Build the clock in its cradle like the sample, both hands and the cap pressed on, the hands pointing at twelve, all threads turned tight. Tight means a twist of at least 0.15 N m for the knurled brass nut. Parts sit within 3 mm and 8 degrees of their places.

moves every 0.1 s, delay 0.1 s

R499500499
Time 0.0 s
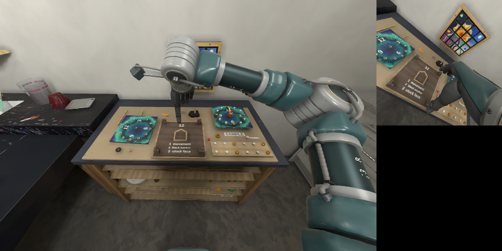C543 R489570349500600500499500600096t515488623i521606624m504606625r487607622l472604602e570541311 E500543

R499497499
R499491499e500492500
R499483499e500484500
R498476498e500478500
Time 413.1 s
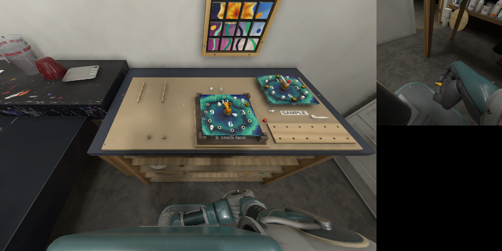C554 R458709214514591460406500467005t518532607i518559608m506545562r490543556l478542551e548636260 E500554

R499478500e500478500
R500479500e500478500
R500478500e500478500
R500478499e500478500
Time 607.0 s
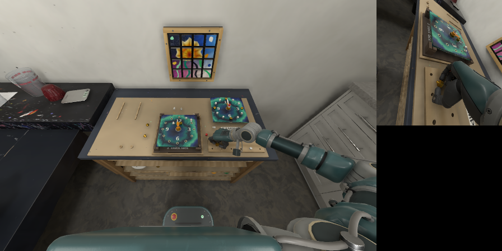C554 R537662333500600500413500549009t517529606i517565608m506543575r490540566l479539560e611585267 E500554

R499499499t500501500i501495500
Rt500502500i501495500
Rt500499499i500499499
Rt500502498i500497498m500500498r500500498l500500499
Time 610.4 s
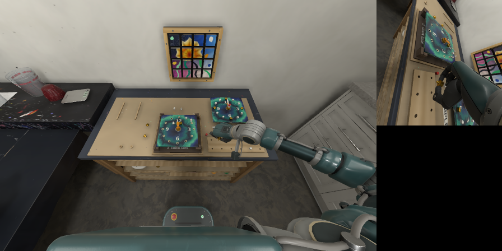C554 R538645336517594528414500551005t518533606i518560608m507545563r490542556l478541551e615581262 E500554

R498494503517501490500
R498494503517501490500
R498496501517501490500
R499498498517500489500
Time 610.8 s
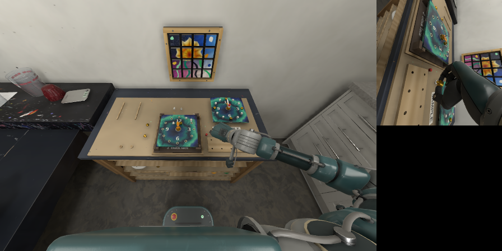C554 R538642338530582549415500552005t518533606i518560608m507545563r490542556l478541551e613586260 E500554

R499501495518499489500
R498504492518499490500
R498506491517499490500e496514489
R499506491517499490500
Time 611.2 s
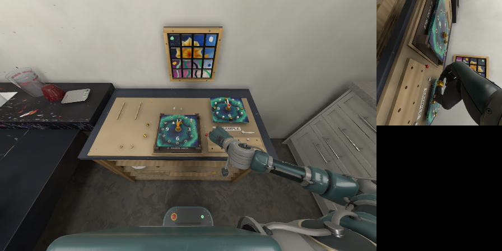C554 R538642337539565565414499552005t518533606i518560608m507545563r490542556l478541551e612591257 E500554

R499506491517498490500
R498506490517498489500
R498505491517499489500
R499506492517499490500
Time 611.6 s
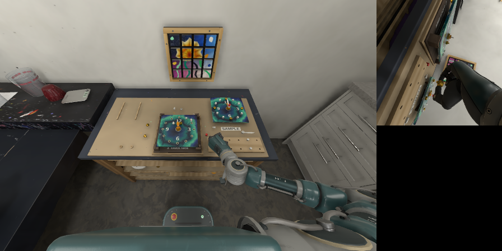C554 R538645334545539580413500550005t518533606i518560608m507545563r490542556l478541551e609600251 E500554

R500506492517498490500
R499506491517498490500
R499505492516499490500
R499506493515499492500
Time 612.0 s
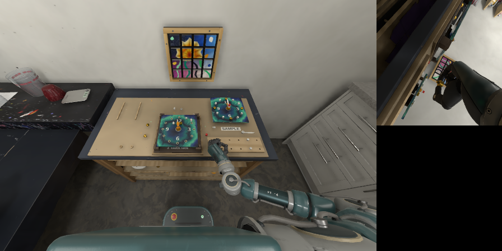C554 R538646331547516587412500548005t518533606i518560608m507545563r490542556l478541551e607604248 E500554

R499509495512499493500
R499513496508499495500
R499514498504500497500e495506503
R499513499
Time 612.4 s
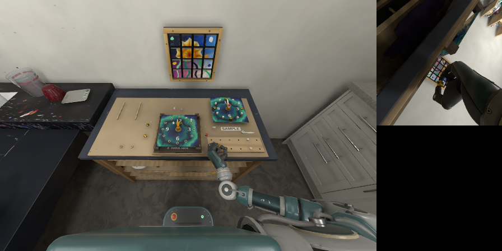C554 R538650329547496588412501547005t518533606i518560608m507545563r490542556l478541551e603609247 E500554

R499507499
hold
R499500499
hold
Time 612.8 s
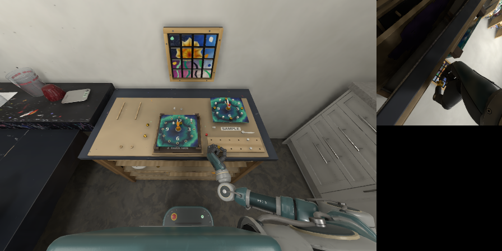C554 R538653329547495588412501547005t518533606i518560608m507545563r490542556l478541551e602610247 E500554

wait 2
R499500499
R499502499
R499504499
R499504499
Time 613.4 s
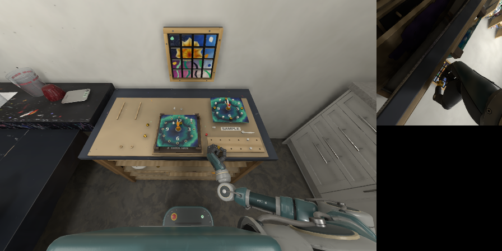C554 R538653329547495588412501547005t518533606i518560608m507545563r490542556l478541551e602610247 E500554

R500504499
R500504500
R499504500
R499503499
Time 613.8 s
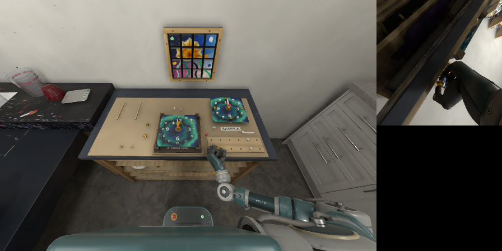C554 R538655329547495588412501547005t518533606i518560608m507545563r490542556l478541551e601611247 E500554

R499502499
hold
R499501499
R499502499
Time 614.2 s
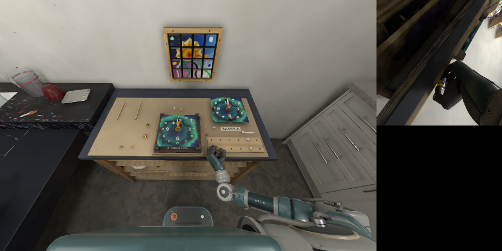C554 R538656329547495588412501547005t518533606i518560608m507545563r490542556l478541551e601611247 E500554

R499502499
R499501499
R499499499
hold
hold
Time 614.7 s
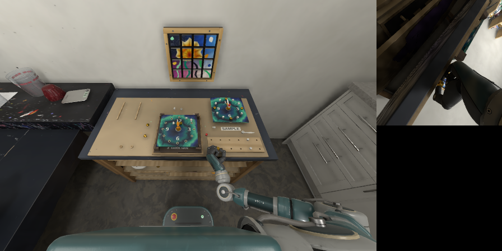C554 R538657329547495588412501547005t518533606i518560608m507545563r490542556l478541551e601611247 E500554

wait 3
Rt501503498i501496498r500501500
Rt500501500i500499500r500500499
Rt500499500i500501500r500499500
Rt500498500i500501499r500499500
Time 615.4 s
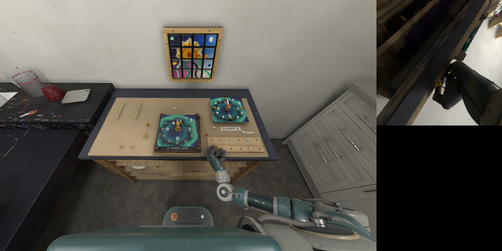C554 R538656329547495588412501547005t518533606i518561608m507545563r490542556l478541551e601611247 E500554

Rt500497499i500501499
Rt500497500i500502500r500501500
Rt499492501i499509500m500499504r500500503l500499502
Rt499494501i499508500m500500506r500499504l500498505
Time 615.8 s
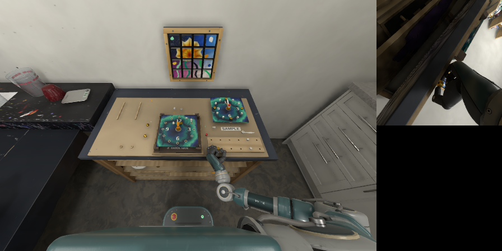C554 R538656329547495588412501547009t518529606i518563608m507545563r490541556l478541551e601611247 E500554

Rt499496500m500500506r500499506
Rm500500506
Rr500500504l501500502
Rm500500503r500500502
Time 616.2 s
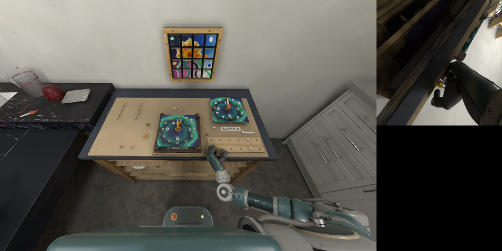C554 R538656329547495588412501547019t517523606i517571608m507544572r490540563l478539556e601611247 E500554

Rr500500502l501500502
Rr500500502
Rl500500502
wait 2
R500498499
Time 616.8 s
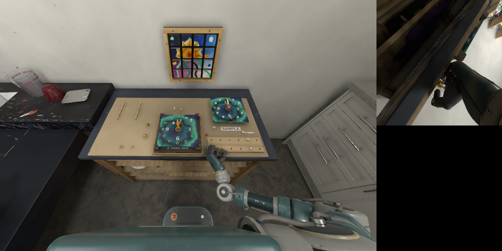C554 R538656329547495588412501547019t517523606i517571608m507544574r490540566l478539559e601611247 E500554

R500497499
R499494499
R499491499
R499488499
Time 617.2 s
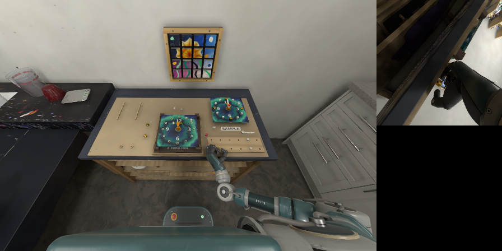C554 R538654329547495588412501547019t517523606i517571608m507544574r490540566l478539559e602611247 E500554

R499486499
R499485500
R499486500
R499489499
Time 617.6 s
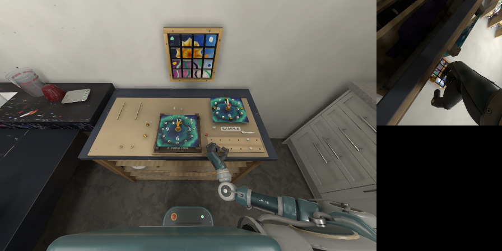C554 R538649329547495588412501547019t517523606i517571608m507544574r490540566l478539559e604608247 E500554

R499493499
R499496499
hold
hold
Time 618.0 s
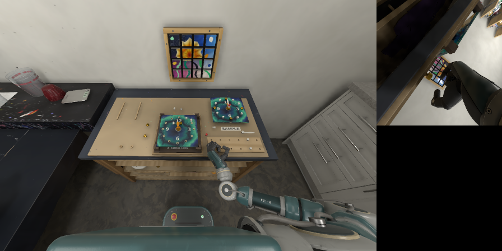C554 R538647329547495588412501547019t517523606i517571608m507544574r490540566l478539559e604608247 E500554

hold
R499498500497501503500
R498496501494503505500
R498493502491505507500
R498492503489506508500
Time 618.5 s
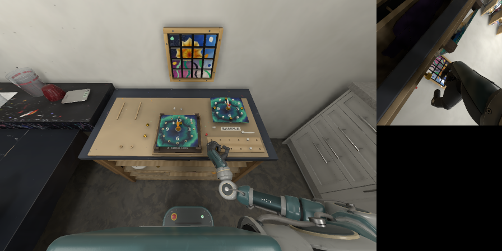C554 R538646330549502587413499549019t517523606i517571608m507544574r490540566l478539559e604607247 E500554

R498491503488506510500
R498491504487507511500
R499491504487507511500
R499490504487507511500
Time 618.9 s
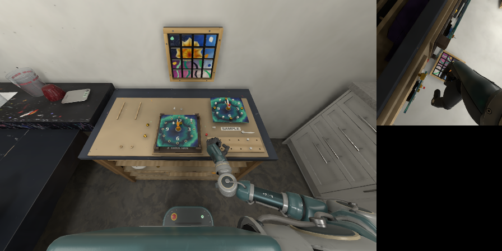C554 R538644331554522581417497556019t517523606i517571608m507544574r490540566l478539559e605607248 E500554

R499491504486507511500
R498491504486507511500
R498491504486507511500
R499491504487507511500e501494514
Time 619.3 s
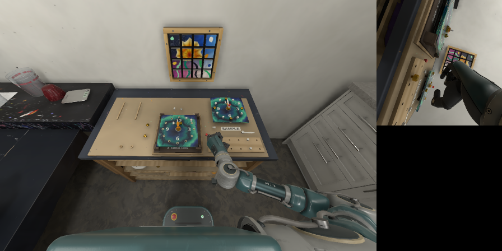C554 R538642333557546569424497565019t517523606i517571608m507544574r490540566l478539559e604606252 E500554

R499491504487507511500
R499492503487507511500
R498494501488507512500
R499496499489508513500
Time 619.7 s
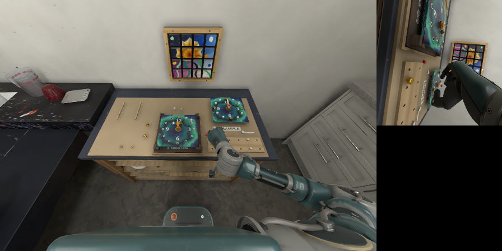C554 R538639334553568550432498574019t517523606i517571608m507544574r490540566l478539559e604604258 E500554

R499498497491509514500
R500499495492509514500
R499500494492509514500
R500499494492509514500
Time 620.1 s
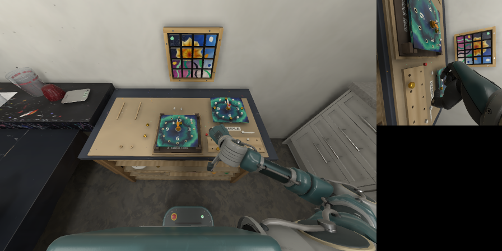C554 R538639332545582536441496581019t517523606i517571608m507544574r490540566l478539559e605603258 E500554

R500500495492509514500
R500500495493509514500
R500501495493509514500
R499501494492509514500
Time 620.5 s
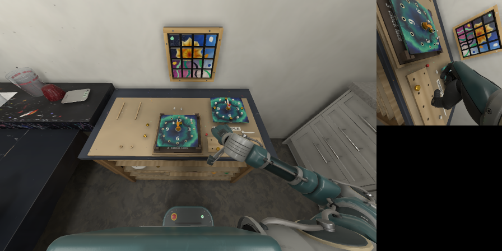C554 R538639330531593522453495588019t517523606i517571608m507544574r490540566l478539559e606602257 E500554

R499500494492509514500
R500500495493509514500
R501501495494508512500
R500501496494507510500
